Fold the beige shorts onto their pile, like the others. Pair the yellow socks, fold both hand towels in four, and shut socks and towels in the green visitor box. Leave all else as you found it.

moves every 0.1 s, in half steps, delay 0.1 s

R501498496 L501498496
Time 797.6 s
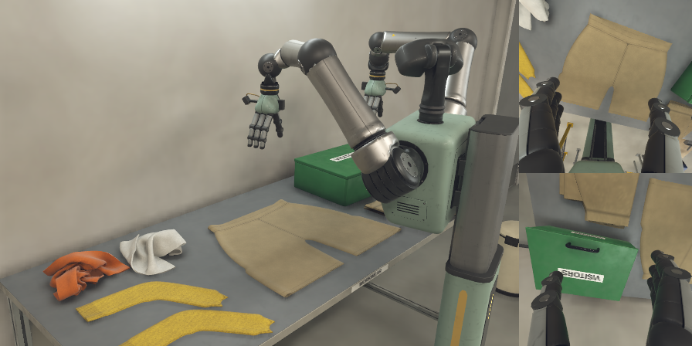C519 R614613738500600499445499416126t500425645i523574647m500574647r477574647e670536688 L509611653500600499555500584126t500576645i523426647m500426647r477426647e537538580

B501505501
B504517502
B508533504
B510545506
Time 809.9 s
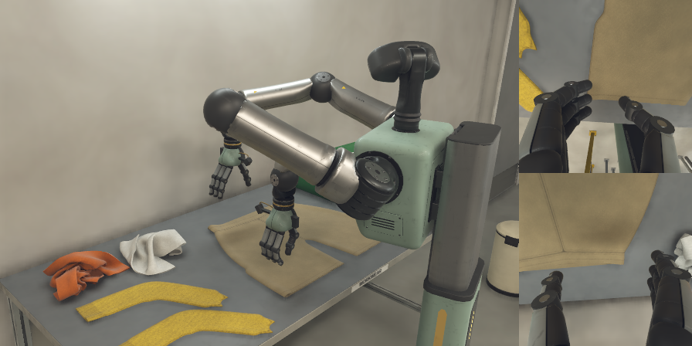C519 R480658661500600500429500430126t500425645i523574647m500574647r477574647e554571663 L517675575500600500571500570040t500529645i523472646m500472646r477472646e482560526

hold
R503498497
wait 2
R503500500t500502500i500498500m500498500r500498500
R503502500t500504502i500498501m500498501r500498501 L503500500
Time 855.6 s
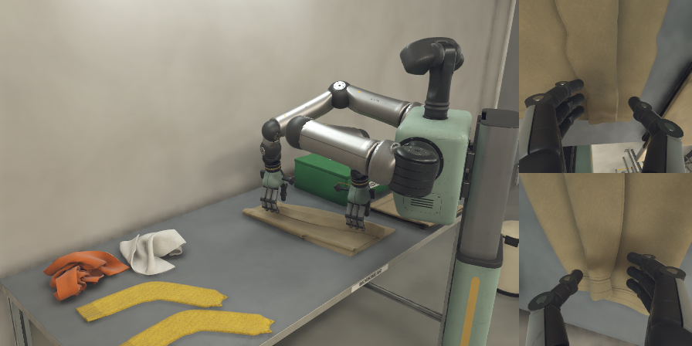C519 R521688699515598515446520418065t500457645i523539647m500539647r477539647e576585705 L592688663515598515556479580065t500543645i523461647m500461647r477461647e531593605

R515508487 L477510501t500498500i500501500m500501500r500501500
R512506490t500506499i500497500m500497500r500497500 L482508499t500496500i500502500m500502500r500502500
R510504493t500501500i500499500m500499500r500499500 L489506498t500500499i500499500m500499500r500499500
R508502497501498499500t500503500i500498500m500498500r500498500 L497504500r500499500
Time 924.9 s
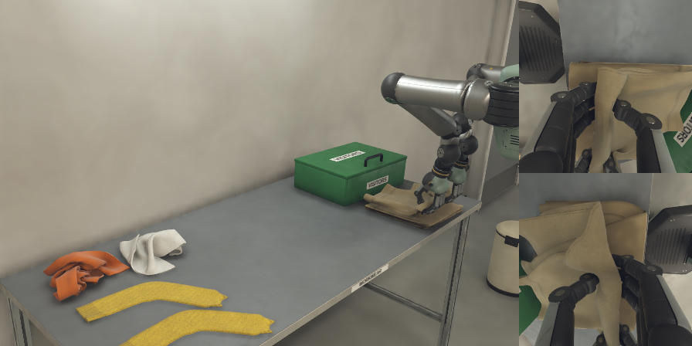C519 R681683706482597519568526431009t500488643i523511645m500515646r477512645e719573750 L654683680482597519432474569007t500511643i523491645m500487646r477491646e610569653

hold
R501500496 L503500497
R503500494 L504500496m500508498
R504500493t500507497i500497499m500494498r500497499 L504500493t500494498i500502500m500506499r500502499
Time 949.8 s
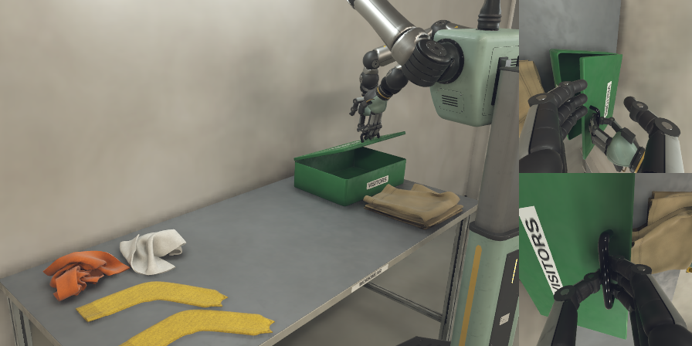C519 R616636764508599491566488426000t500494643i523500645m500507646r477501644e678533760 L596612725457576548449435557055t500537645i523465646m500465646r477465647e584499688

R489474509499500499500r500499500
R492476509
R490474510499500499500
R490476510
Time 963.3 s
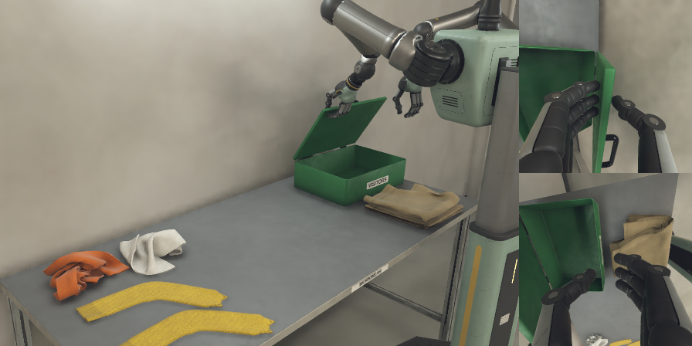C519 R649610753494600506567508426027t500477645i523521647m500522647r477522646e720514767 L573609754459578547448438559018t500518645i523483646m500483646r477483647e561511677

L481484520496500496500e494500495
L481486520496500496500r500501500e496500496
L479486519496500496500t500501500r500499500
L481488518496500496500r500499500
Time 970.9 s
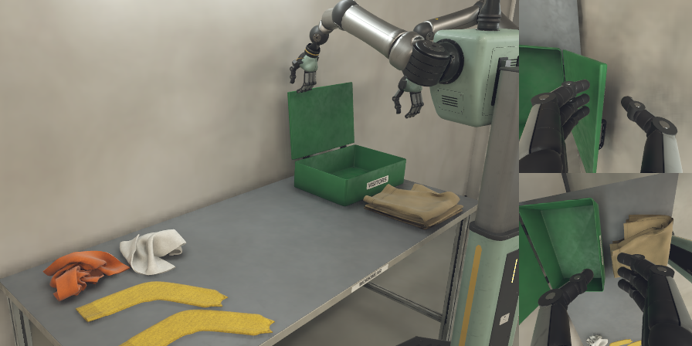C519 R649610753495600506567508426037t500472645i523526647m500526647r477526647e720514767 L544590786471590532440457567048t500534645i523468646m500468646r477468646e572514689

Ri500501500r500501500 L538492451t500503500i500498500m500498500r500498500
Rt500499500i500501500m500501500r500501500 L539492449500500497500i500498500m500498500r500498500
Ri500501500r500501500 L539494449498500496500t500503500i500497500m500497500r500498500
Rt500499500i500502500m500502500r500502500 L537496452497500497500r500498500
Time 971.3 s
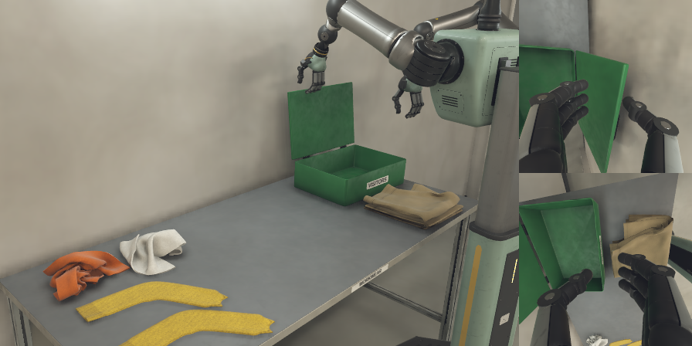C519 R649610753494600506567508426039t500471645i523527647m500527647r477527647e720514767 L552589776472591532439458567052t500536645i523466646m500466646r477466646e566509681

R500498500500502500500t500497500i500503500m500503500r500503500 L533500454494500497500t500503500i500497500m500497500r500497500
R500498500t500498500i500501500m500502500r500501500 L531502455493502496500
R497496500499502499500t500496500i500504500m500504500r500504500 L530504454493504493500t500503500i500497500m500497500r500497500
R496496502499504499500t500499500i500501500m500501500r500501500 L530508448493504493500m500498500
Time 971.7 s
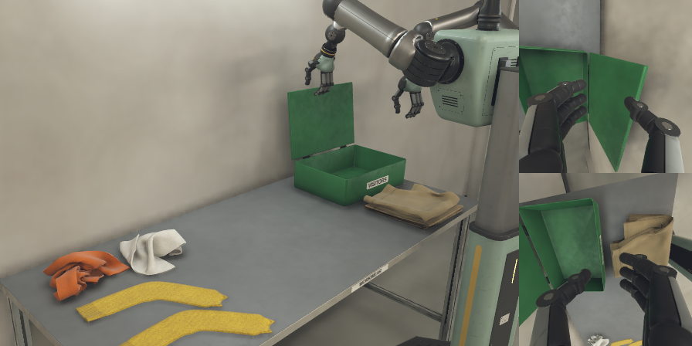C519 R648610753495600506566507425043t500469645i523529647m500530647r477529647e720514767 L559590767475593528439463570057t500538645i523463646m500463646r477463646e562507676

R494494503499504499500t500496500i500505500m500504500r500504500 L529510445493504493500t500503500i500497500m500497500r500497500
R494494503499504499500t500499500i500501500m500501500r500501500 L529510442490504493500m500498500
R493494504499504499500t500495500i500504500m500504500r500504500e491492497 L529512442490504493500t500503500i500497500m500497500r500497500
R493494507499506499500t500498500i500501500m500501500r500501500e489488495 L529516442490506493500i500499500m500498500r500498500
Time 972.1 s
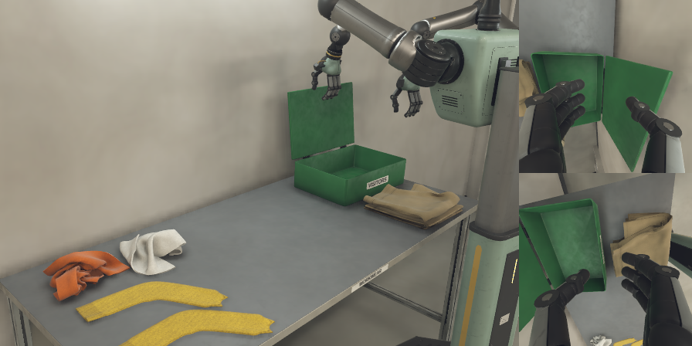C519 R647609754496600504563506423048t500467645i523532647m500532647r477532647e718513766 L566592755480595523440470574062t500541645i523461646m500461646r477461646e558507670

R493492507499506499500t500495500i500504500m500504500r500504500e490490496 L528518441488506492500t500503500i500497500m500497500r500497500
R492492506499504499500t500499500i500501500m500501500r500501500 L529518440488506492500i500498500m500498500r500498500
R492492506499504499500t500496500i500504500m500504500r500505500 L527518443490504493500t500504500i500496500m500497500r500497500
R492494506499506499500t500499500i500501500m500501500r500502500 L525518444490504493500t500502500i500499500m500499500r500499500
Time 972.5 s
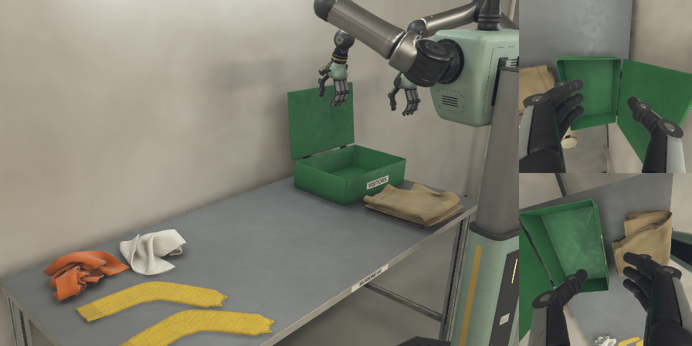C519 R645607756498600503560504420054t500464645i523535647m500535647r477535647e716512765 L572597743486598516441479578067t500543645i523458646m500458646r477458646e554508665

R492492509499506499500t500495500i500505500m500505500r500505500 L524518445490506490500t500504500i500497500m500497500r500497500
R493492507499506499500t500498500i500501500m500501500r500501500 L522518447491506492500t500502500i500499500m500498500r500498500e490504485
R493492507499506499500t500495500i500505500m500505500r500504500 L521518451490504493500t500504500i500496500m500496500r500496500e497492489
R495494506499504499500t500498500i500501500m500501500r500501500 L520516456490504493500t500501500i500499500m500499500r500498500e503488491
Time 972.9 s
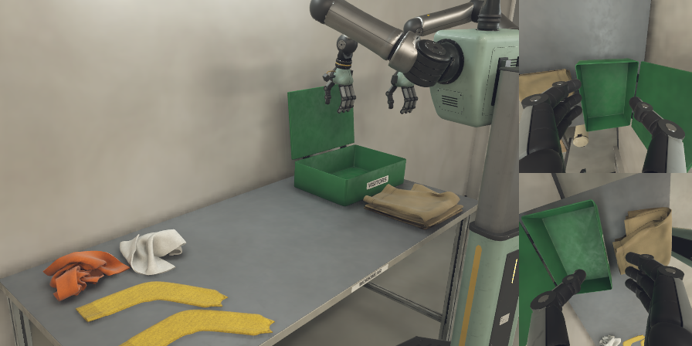C519 R643606758499600502557502418060t500460645i523538647m500538647r477538647e714511765 L577601731492599510443488582073t500546645i523456646m500456646r477456646e552508661

R495494506499504499500t500495500i500505500m500505500r500504500 L517514461490504493500t500504500i500496500m500496500r500496500e498496493
R495494506497504500500t500498500i500501500m500502500r500502500 L514512464491504495500t500501500i500499500m500499500r500499500e496504496
R494494503499504501500t500495500i500505500m500505500r500505500 L513510471493504493500t500504500i500496500m500496500r500496500e494506497
R497498503500504500500t500498500i500502500m500501500r500502500e490490493 L511510477494504495500t500501500i500499500m500499500r500499500
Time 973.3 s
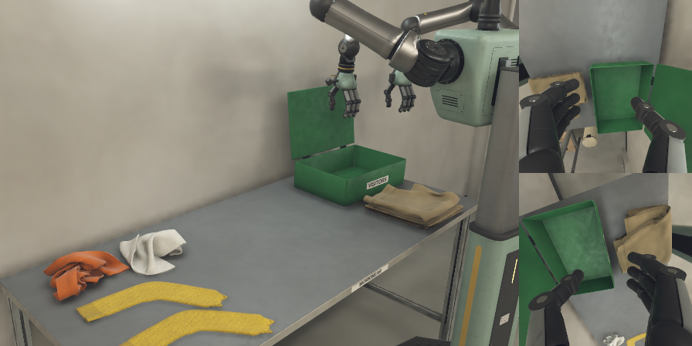C519 R642605760499600500554501416067t500457645i523541647m500541647r477541647e713511765 L580604724497600504446495584077t500548645i523453646m500453646r477453646e551508659

R499498501t500495500i500505500m500504500r500505500 L508506483493504496500t500504500i500496500m500496500r500496500
R500496500499502499500t500493500i500507500m500507500r500507500 L504502487
Rt500492500i500508500m500508500r500508500
Rt500494500 L503498497499500499500
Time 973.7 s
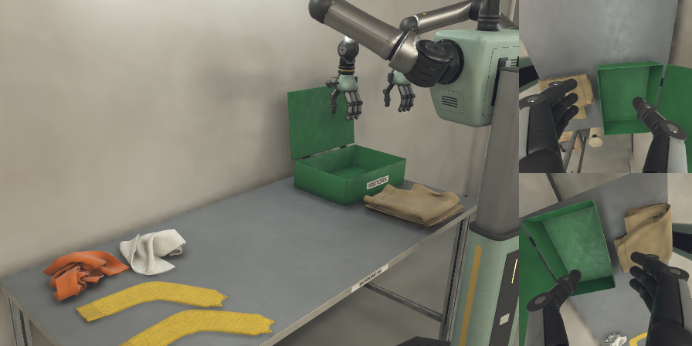C519 R641605760500600500553500415079t500451645i523548647m500548647r477548647e712510764 L581605722499600501447499585084t500551645i523450646m500450647r477450646e551508659

hold
Rr500501500
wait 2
B500501500
B498505501
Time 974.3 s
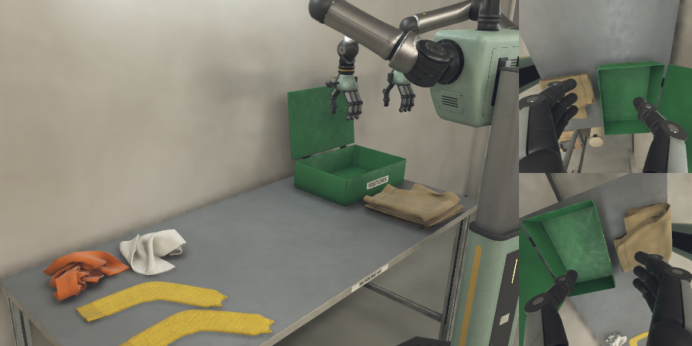C519 R641605760500600500553500415085t500448645i523551647m500550647r477550647e712510764 L581605722500600500447500585084t500552645i523450646m500450646r477450646e550509659

B497511502
B495516502
B494521503
L496500493 B492526505
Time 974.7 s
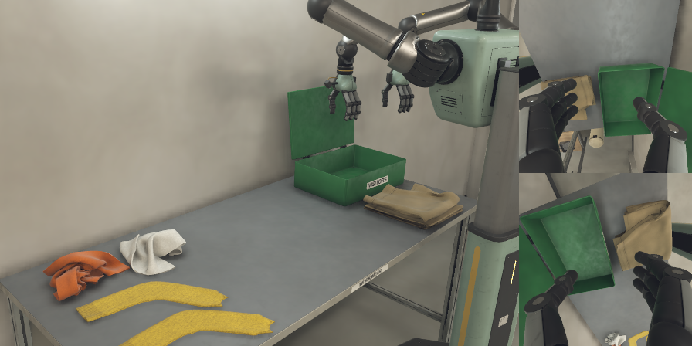C519 R637605757500600499553500415085t500448645i523551647m500550647r477550647e707510759 L577605718500600500447500584084t500552645i523450646m500450646r477450646e546509653

B490531505
B489535506
B488539506
B486544507
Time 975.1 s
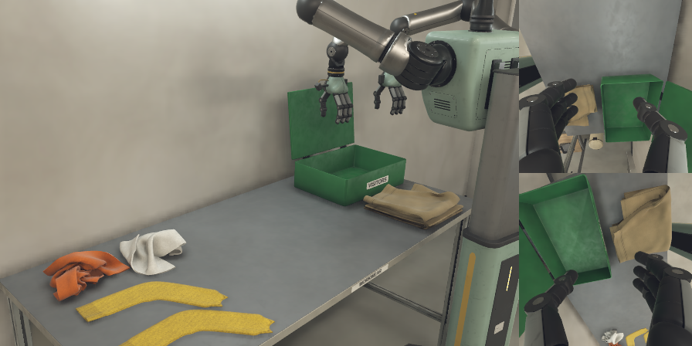C519 R626605745500600500555500416085t500448645i523551647m500550647r477550647e695510748 L566605705500600500445500584084t500552645i523450646m500450646r477450646e536509639

B485549508
B484552509
B483555509
B482558510
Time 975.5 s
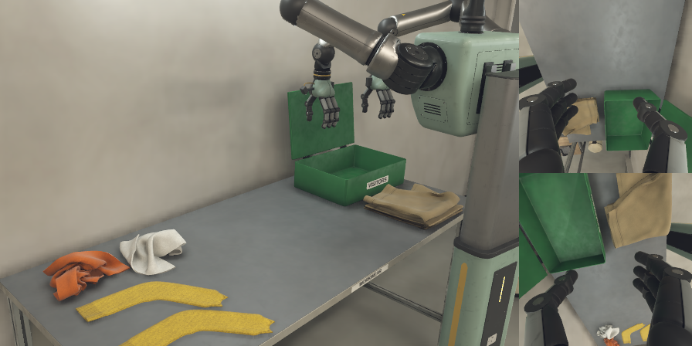C519 R608605726500600500557500418085t500448645i523551647m500550647r477550647e677510731 L550605685500600500443500582084t500552645i523450646m500450646r477450646e520509618

B481562510
B480564511
B479567511
B478568511
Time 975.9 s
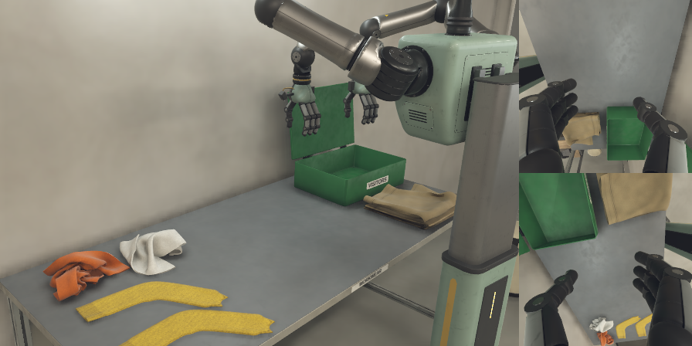C519 R587605703500600499559500419085t500448645i523551647m500550647r477550647e654510709 L530605660500600500440500580084t500552645i523450646m500450646r477450646e502509591

B478569511
B478570512
B478571512
B477571512
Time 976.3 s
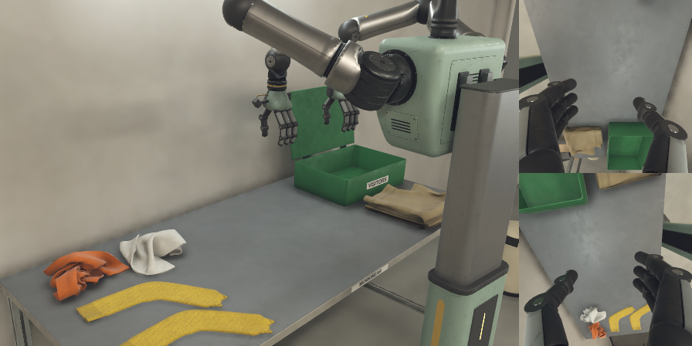C519 R564605675500600500562500422085t500448645i523551647m500550647r477550647e631510684 L508605630500600500438500578084t500552645i523450646m500450646r477450646e483509560

B477572512
B478570511
B478569511
B478569512
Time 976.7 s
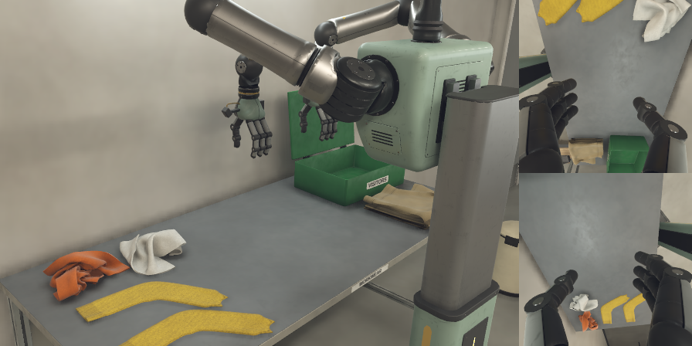C519 R542605646500600500565500424085t500448645i523551647m500550647r477550647e609510658 L488605600500600500435500576084t500552645i523450646m500450646r477450646e465509529

B479567511
B480565511
B481563510
B482559510
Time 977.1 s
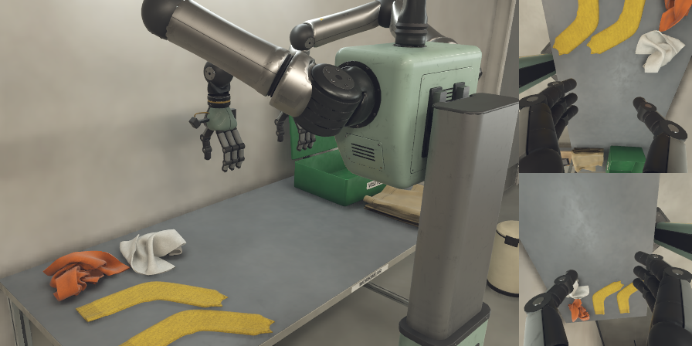C519 R522605619500600500567500426085t500448645i523551647m500550647r477550647e589510633 L469605570500600500433500574084t500552645i523450646m500450646r477450646e449509500

B482556509
B483554509
B485549508
B485546508
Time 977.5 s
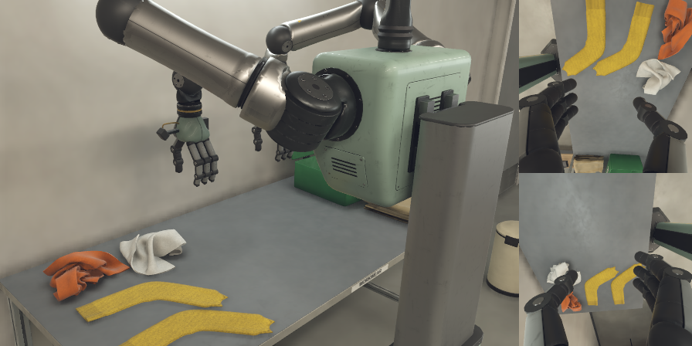C519 R506605596500600500569500428085t500448645i523551647m500550647r477550647e573510612 L455605545500600500431500572084t500552645i523450646m500450646r477450646e437509475

B487542507
B489538506
B490533505
B491528505
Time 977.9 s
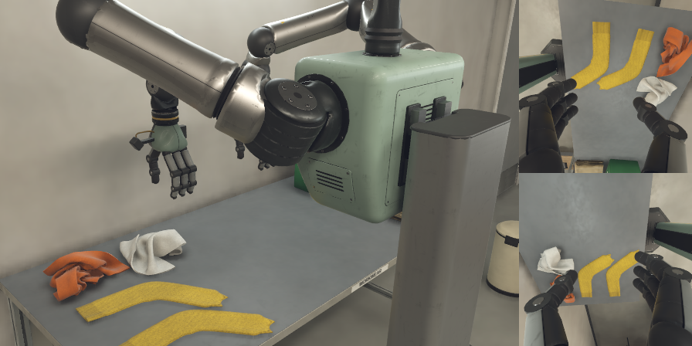C519 R495605578500600500571500429085t500448645i523551647m500550647r477550647e562510597 L444605527500600500429500571084t500552645i523450646m500450646r477450646e429509458

B493523504
B495518503
B496513502
B497507501
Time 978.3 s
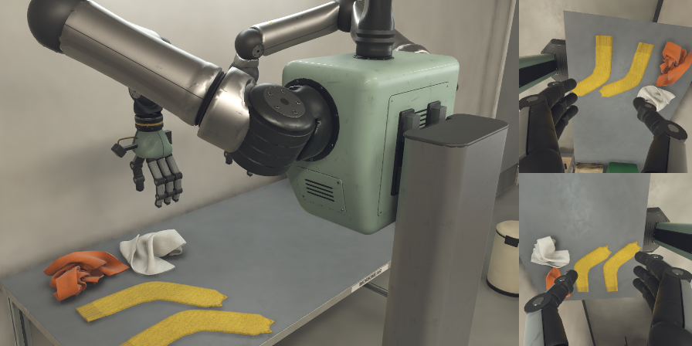C519 R489605569500600500571500430085t500448645i523551647m500550647r477550647e557510589 L439605517500600500428500570084t500552645i523450646m500450646r477450646e425509449

hold
hold
hold
hold
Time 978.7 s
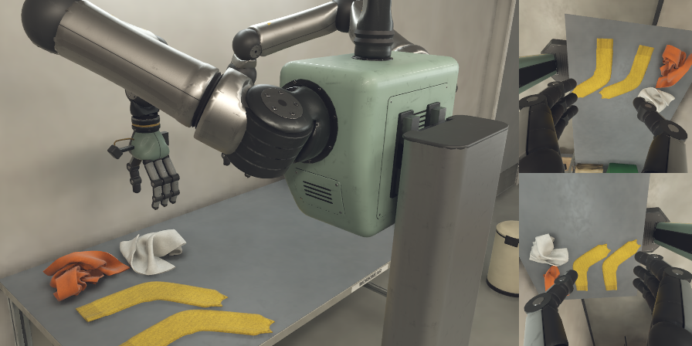C519 R489605568500600500571500430085t500448645i523551647m500550647r477550647e557510589 L439605516500600500428500570084t500552645i523450646m500450646r477450646e425509448

hold
hold
L501500496
R503506500e496510499 L501506499e500510506
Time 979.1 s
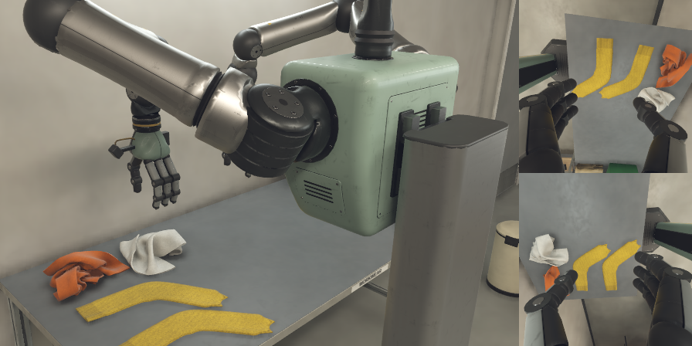C519 R488605568500600500572500430085t500448645i523551647m500550647r477550647e557510589 L439605516500600500428500570084t500552645i523450646m500450646r477450646e425509448

R503520500e496524499 L503520500e500522506
R503534500e496536499 L503532500e502536504
R501542499e496544499 L503542500e499544504
R501550499e496550502 L501550499e497550506
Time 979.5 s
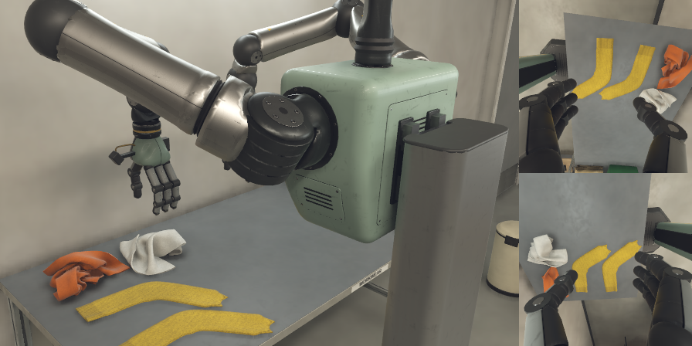C519 R489611568500600500571500430085t500448645i523551647m500550647r477550647e556516589 L439611516500600500428500570084t500552645i523450646m500450646r477450646e425515448

R503550497e494550503 L501550499e497548506
R503542497e497544500 L503540497e499542504
R501536499e496540499 L503536497e500540503
R503538500e496542499 L503538497e500542503
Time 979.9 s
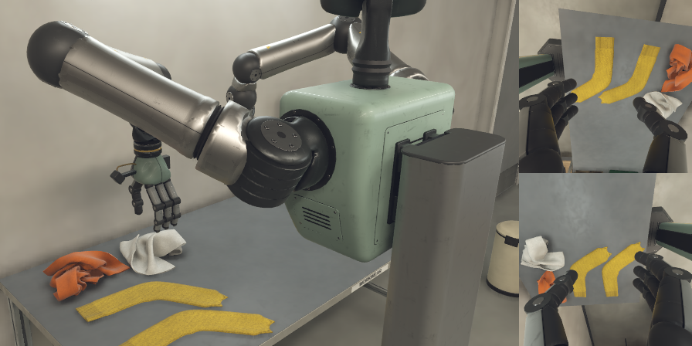C519 R488621568500600500571500430085t500448645i523551647m500550647r477550647e556526589 L439621516500600500428500570084t500552645i523450646m500450646r477450646e424525448

R504540498e497544500 L501542499e500544506
R503540497e497544500 L503540500e500544506
R501538499e496542499 L503538500e502542504
R501538499e496542499 L501538499e500542503
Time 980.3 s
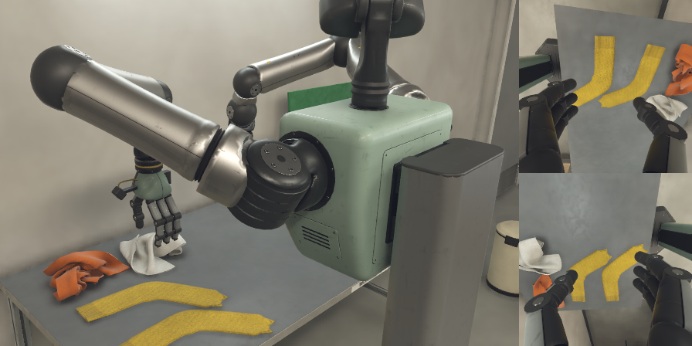C519 R489630568500600500571500430085t500448645i523551647m500550647r477550647e556535589 L439630516500600500428500570084t500552645i523450646m500450646r477450646e424534448

R501538499e496542499 L501538499e500542503
R501538499e497542500 L501538499e500542503
R501538499e497542500 L503538497e500542503
R501538499e497542500 L501538499e500542503
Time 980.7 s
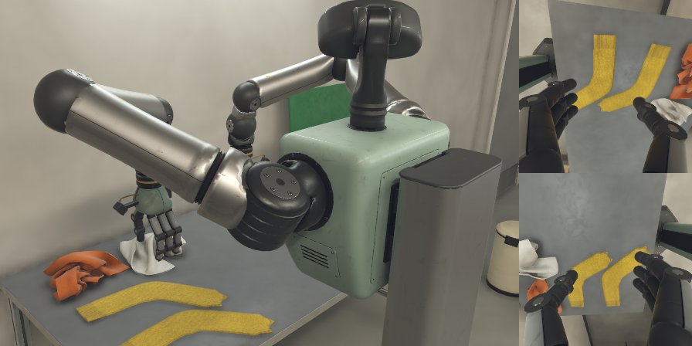C519 R488639568500600500572500430085t500448645i523551647m500550647r477550647e556544589 L439639516500600500428500570084t500552645i523450646m500450646r477450646e424543448

R503534497e499540499 L501534499e503540503
R501522499e500530497 L503522500e504530501
hold
hold
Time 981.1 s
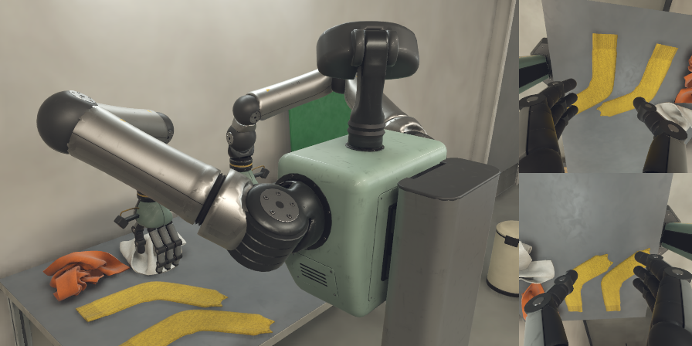C519 R488645568500600500571500430085t500448645i523551647m500550647r477550647e557550589 L439645516500600500428500570084t500552645i523450646m500450646r477450646e425549448

hold
R504502498
hold
Rt500501500i500499500m500499500r500499500 L501500499t500499500i500501500m500501500r500501500
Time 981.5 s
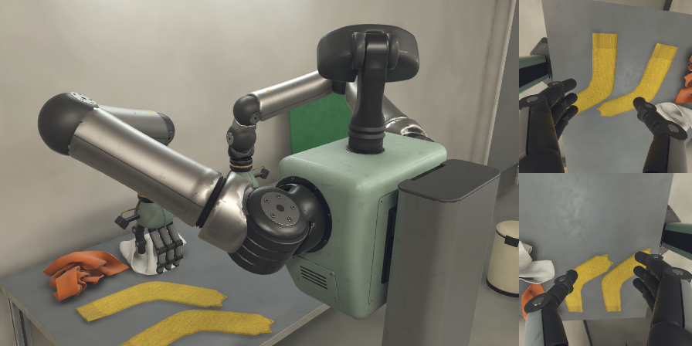C519 R489645568500600500571500430085t500448645i523551647m500550647r477550647e557550589 L439645516500600500428500570084t500552645i523450646m500450646r477450646e425548448

R500502497500506500500 L499502499
R497504497500512500500t500502500 L496506502t500499500m500502500r500502500
R493510496500516500500m500500499 L489512506500502500500i500501500
R490518493500520500500t500506500i500498500m500498500r500498500 L483516512t500499500i500502500
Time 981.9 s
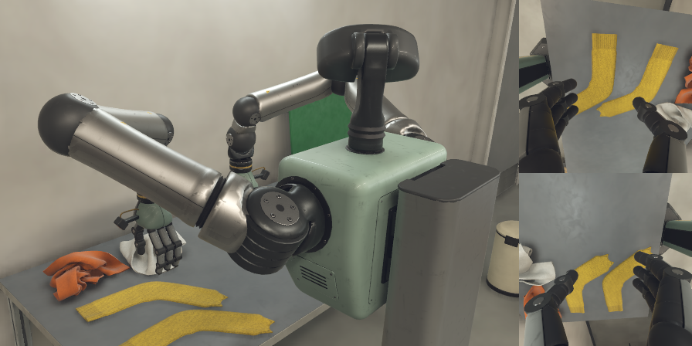C519 R488646568500600500567500426083t500449645i523550647m500550647r477550647e555551589 L438646517500600500428500570082t500551645i523450646m500451646r477451646e425549449

R487524493500522500500t500502500 L476522516500502500500t500498500m500501500r500502500
R483528492499524499500t500502500i500499500 L472528518500502500500t500494500i500504500m500503500r500503500
R480532489500524500500t500498500m500499500 L467532521500504500500t500498500i500502500m500502500r500502500
R478536488500526500500t500501500i500497500m500498500r500497500 L464536524t500497500i500503500m500503500r500502500
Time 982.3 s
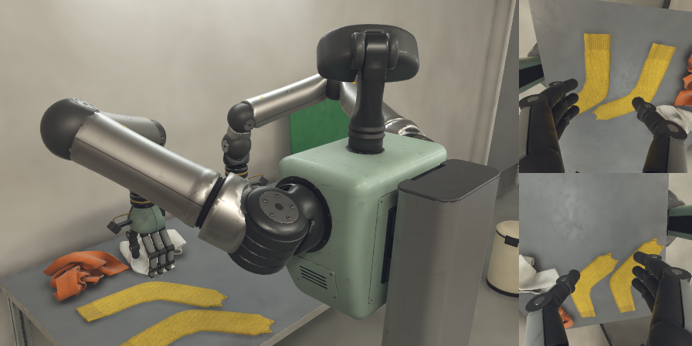C519 R484651566501600499554499416079t500452645i523549647m500548647r477548647e550555588 L432651521501600499430501571078t500548645i523453646m500452646r477453646e424553453

R477538489499528501500t500502500i500498500r500498500 L461538527500502500500t500502500i500501500m500501500
R476540488499528501500t500499500i500499500m500499500r500499500 L460542525t500501500i500501500m500501500
R476544488500530500500t500502500i500498500m500498500r500498500 L457542528500504500500t500495500i500504500m500504500r500504500
R473546488500530500500 L456544530500504500500t500498500i500502500m500502500r500502500
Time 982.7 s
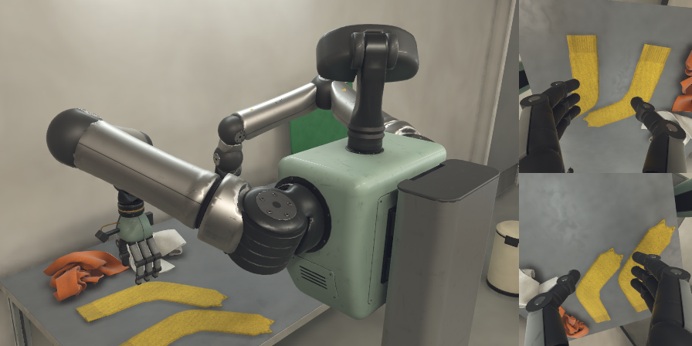C519 R479660564500600498535498406077t500452645i523547647m500547647r477547647e543563588 L423660526501600499431502572077t500548645i523454646m500454646r477454646e424559460

R471544487500530500500t500499500i500499500m500499500r500499500 L454544528499502501500t500497500i500502500
R473544485500530500500t500503500i500497500m500497500r500497500 L454544528500502500500t500493500i500504500m500504500r500504500e506548544
R474542487499530501500t500502500i500499500m500499500r500499500 L457542528500504500500t500499500i500501500m500501500r500501500e507550542
R476542488499530501500t500500499 L458542527t500496500i500503500m500503500r500503500
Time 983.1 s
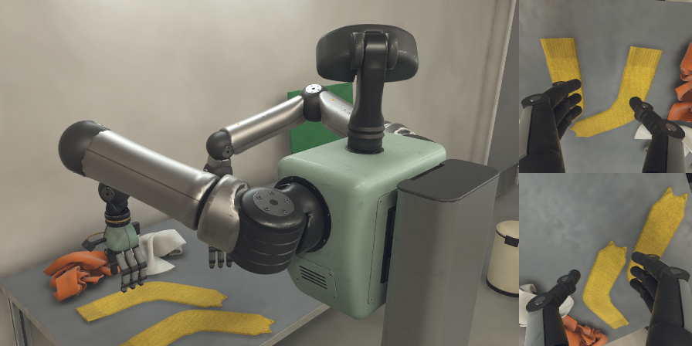C519 R472670561500600498513498401074t500453645i523545647m500545647r477545647e536571585 L413670533502600498433503574069t500544645i523458646m500457646r477457646e425568469

R476540488500528500500t500502500i500497500m500497500r500497500 L461540527501502501500t500501500i500500501m500501500r500501500
R478538488500526500500t500501500i500498500m500498500r500498500 L463538525500502500500t500499500i500501500e517550543
R478534491500526500500t500506500i500496500m500496500r500496500e475528485 L465534522500504500500r500501500e518554545
R483530492499524501500t500502500i500498500m500498500r500498500e480524486 L471530519t500499500i500501500m500501500
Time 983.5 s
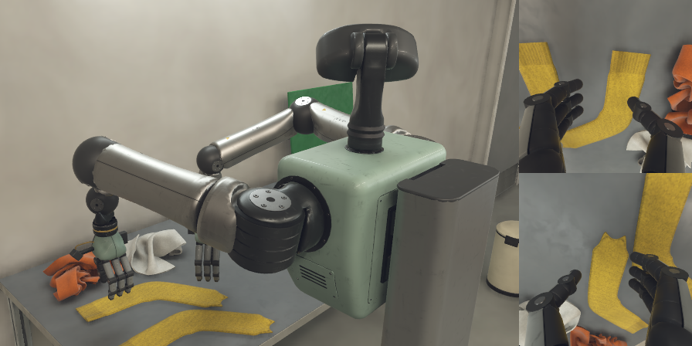C519 R466679559500600497492497400071t500454645i523543647m500543647r477543647e531578582 L404679539503600498434503575067t500543645i523459647m500458646r477458646e429578478

R486524492499522501500t500501500i500499500m500499500r500499500 L475524515t500497500i500501500m500502500r500502500
R490520493500520500500t500504500i500497500m500497500r500497500 L481520512499502501500t500499500m500501500r500501500e527544542
R493512496500518500500t500503500m500498500r500498500 L488512510t500498500i500501500m500501500r500501500e524536536
R497510497500516500500t500504500i500498500r500498500 L496508504500502500500t500494500i500504500m500503500r500503500e519526523
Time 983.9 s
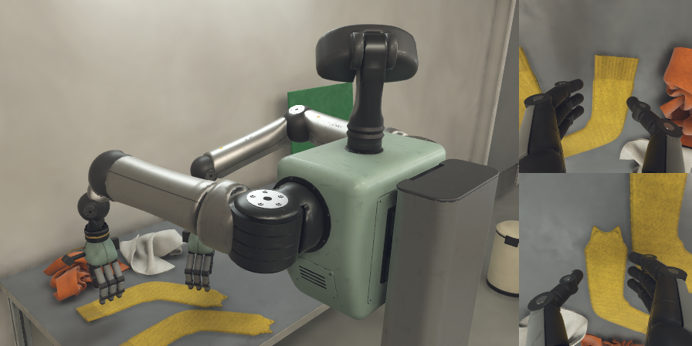C519 R463684558500600497476497403065t500458645i523541647m500540647r477540647e528582580 L398684543503600497436504577064t500541645i523460647m500459646r477459646e433585484

Rt500501500 L497502500t500499500i500501500m500501500r500501500
R500498497 Lm500501500r500501500
Lt500502500
hold
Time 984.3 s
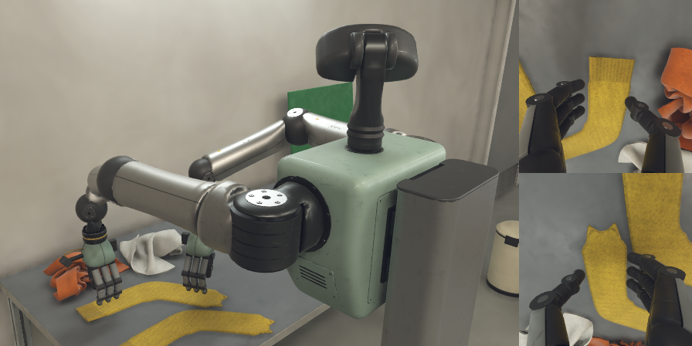C519 R462685557499600497470497405063t500460645i523540647m500540647r477539647e528582580 L397685543503600497436504577061t500539645i523461647m500461646r477461646e434586485

hold
hold
L506498497
hold
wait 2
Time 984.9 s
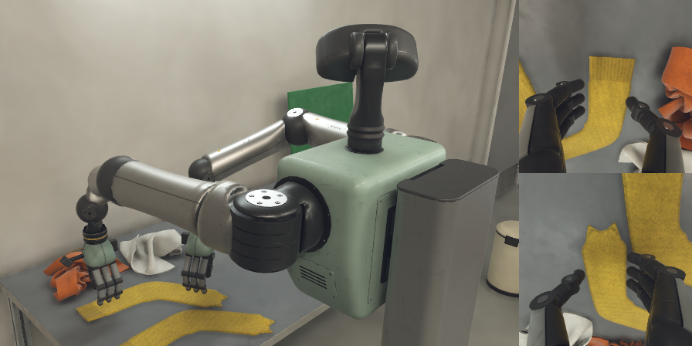C519 R462685557499600497471497404063t500460645i523540647m500540647r477539647e528582580 L397685543503600497436504577062t500540645i523461647m500461646r477461646e434586485

R503504500 L503502497
R501508499 L503506497
R501514499 L501514499
R501518499 L500518500
R501522499 L499522501
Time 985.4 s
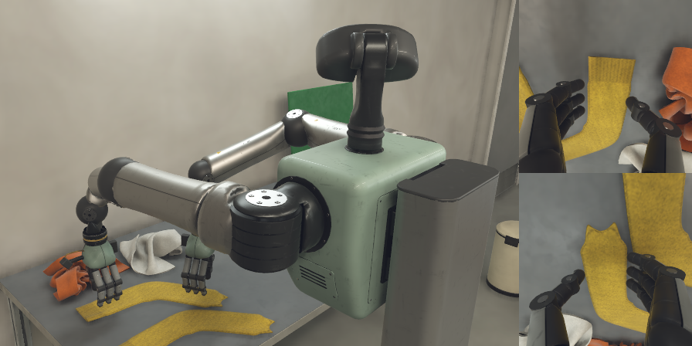C519 R462688557499600497471497404063t500460645i523540647m500540647r477539647e527584580 L397688544503600497436504577062t500540645i523461647m500461646r477461646e435589487

R500522500 L499524501
R500522500 L501524501
R501520499 L500520500
R501514499 L500514500
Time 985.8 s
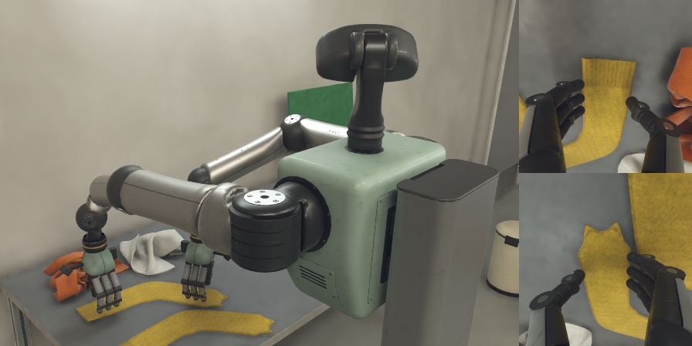C519 R462693557499600497471497404063t500460645i523540647m500540647r477539647e526588579 L396693545503600497436504577062t500540645i523461647m500461646r477461646e438594490

R501508499 L501508499
hold
hold
hold
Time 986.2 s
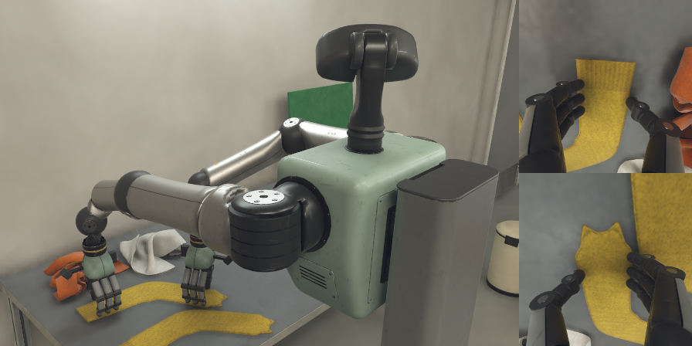C519 R462695557499600497471497404063t500460645i523540647m500540647r477539647e526588579 L395695545502600497436504577062t500540645i523461647m500461646r477461646e440596491

hold
hold
L505498494
hold
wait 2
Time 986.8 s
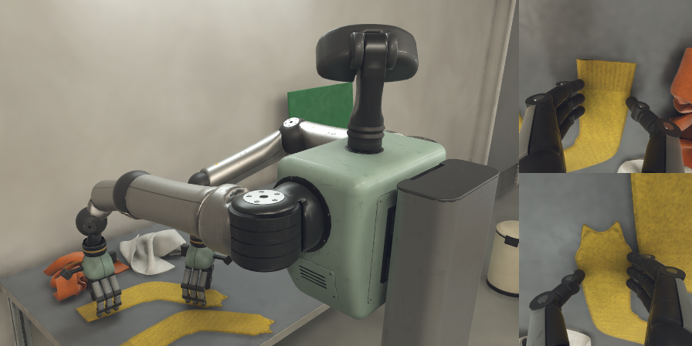C519 R462694557499600497471497404063t500460645i523540647m500540647r477539647e526588579 L395695545502600497436504577062t500540645i523461647m500461646r477461646e439596491

R503500500
R503502500 L504500496
R501504499 L505504494
R501504499 L505506494
R501506499 L504506496
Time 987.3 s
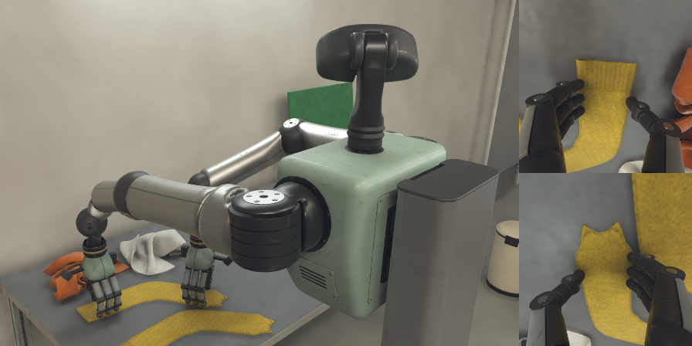C519 R462695557499600497471497404063t500460645i523540647m500540647r477539647e526589578 L395696545502600498436503577062t500540645i523461647m500461646r477461646e439596491

R503506500 L505506494
R503508500 L505506494
hold
R501506499 Lt500502500
